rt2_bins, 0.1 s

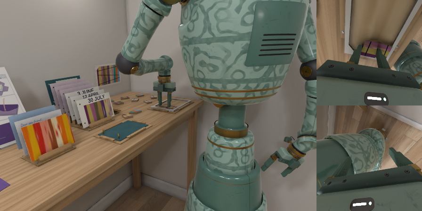R -11 -253 568, 38 31 -87, -15 -91 -39, 110. L 381 128 829, 0 0 -100, -77 -64 0, 42. Base. Camera -632 522 1139, 91 -32 -28, -34 -94 -2

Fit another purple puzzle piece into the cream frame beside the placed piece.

0 128 128 128 128 128 128 0 128 128 128 128 127 128 122 128 128 128
